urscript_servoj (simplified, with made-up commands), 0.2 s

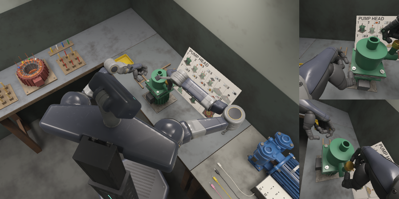R joints 49 89 -88 110 70 -60 47, 483 -96 257, -5 13 -99, 93 36 0, 21, tips 17 22 106, 17 72 108, 6 43 74, -10 40 66, -21 40 59. L joints 44 41 -60 101 54 -70 32, 509 58 212, -10 -56 -82, -98 19 -1, 13, tips 17 -27 107, 17 -67 108, 7 -43 74, -10 -40 66, -21 -39 59. Torso joints 573. Base. Camera -329 -306 1466, 48 19 -86, 33 -94 -3
right: servoj([0.8500, 1.5606, -1.5326, 1.9156, 1.2209, -1.0455, 0.8284])
right: rq_move(200)
right: set_thumb([0.017, 0.022, 0.106])
right: set_index([0.017, 0.072, 0.108])
right: set_middle([0.006, 0.043, 0.074])
right: set_ring([-0.010, 0.040, 0.066])
right: set_little([-0.021, 0.040, 0.059])
left: servoj([0.7606, 0.7081, -1.0501, 1.7704, 0.9402, -1.2249, 0.5648])
left: rq_move(220)
left: set_thumb([0.017, -0.027, 0.107])
left: set_index([0.017, -0.067, 0.108])
left: set_middle([0.007, -0.043, 0.074])
left: set_ring([-0.010, -0.040, 0.066])
left: set_little([-0.021, -0.039, 0.059])
set_torso([0.573])
set_base([0.000, 0.000, 0.0000])

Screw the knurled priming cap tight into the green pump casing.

right: servoj([0.8665, 1.5553, -1.5270, 1.8639, 1.3597, -0.9907, 0.5726])
right: rq_move(198)
right: set_middle([0.006, 0.044, 0.076])
right: set_ring([-0.010, 0.041, 0.065])
left: servoj([0.7592, 0.7111, -1.0482, 1.7716, 0.9417, -1.2272, 0.5674])
left: rq_move(221)
left: set_thumb([0.017, -0.026, 0.106])
left: set_middle([0.007, -0.044, 0.075])
left: set_ring([-0.010, -0.041, 0.067])
set_torso([0.572])
set_base([0.000, 0.000, -0.0001])
